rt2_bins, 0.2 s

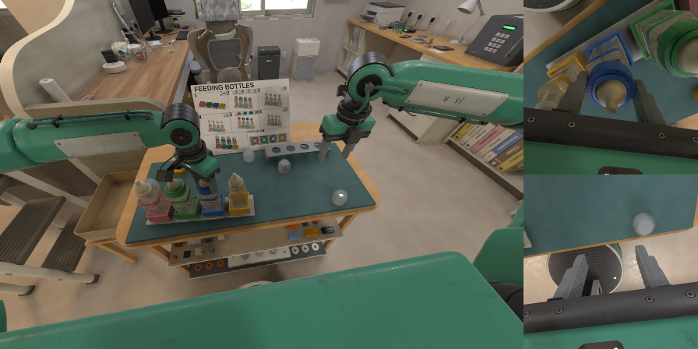R 459 -272 938, 1 0 -100, 1 -100 0, 61. L 468 105 862, 0 0 -100, 67 74 1, 56. Base. Camera 131 -13 1284, 64 -10 -76, -15 -99 0

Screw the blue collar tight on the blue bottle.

0 128 128 128 128 128 128 114 128 128 128 128 128 128 136 128 128 128
